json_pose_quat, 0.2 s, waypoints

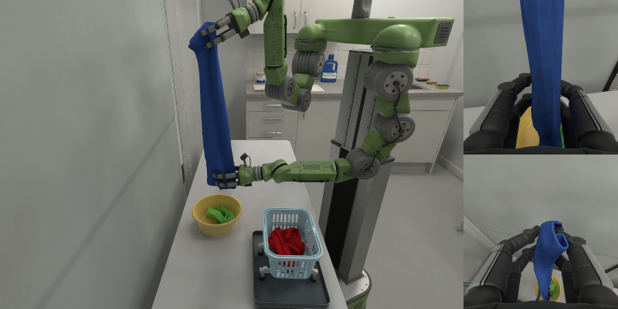R 593 -80 760, 90 -11 -42, -15 -99 -7, 0, tips 19 -5 148, 18 8 147, -18 6 148, -18 -8 149. L 585 -72 243, 84 -51 -17, -53 -84 -10, 0, tips 17 6 148, 18 -8 149, -18 -4 146, -18 7 148. Base. Camera 904 804 821, -36 -82 -45, -91 41 -2
{"right": {"position": [0.593, -0.080, 0.760], "rotation": [0.011, 0.840, -0.082, 0.537], "gripper": 0.000, "thumb": [0.019, -0.005, 0.148], "index": [0.018, 0.008, 0.147], "middle": [-0.018, 0.006, 0.148], "ring": [-0.018, -0.008, 0.149]}, "left": {"position": [0.585, -0.072, 0.243], "rotation": [0.141, 0.725, -0.244, 0.628], "gripper": 0.000, "thumb": [0.017, 0.006, 0.148], "index": [0.018, -0.008, 0.149], "middle": [-0.018, -0.004, 0.146], "ring": [-0.018, 0.007, 0.148]}, "base": [0.000, 0.000, 0.000]}

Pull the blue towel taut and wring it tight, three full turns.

{"right": {"rotation": [0.010, 0.840, -0.081, 0.536], "thumb": [0.019, 0.034, 0.116], "index": [0.018, -0.042, 0.102], "middle": [-0.018, -0.047, 0.098], "ring": [-0.018, 0.046, 0.098]}, "left": {"thumb": [0.018, -0.035, 0.116], "index": [0.018, 0.046, 0.099], "middle": [-0.018, 0.045, 0.101], "ring": [-0.018, -0.045, 0.099]}}
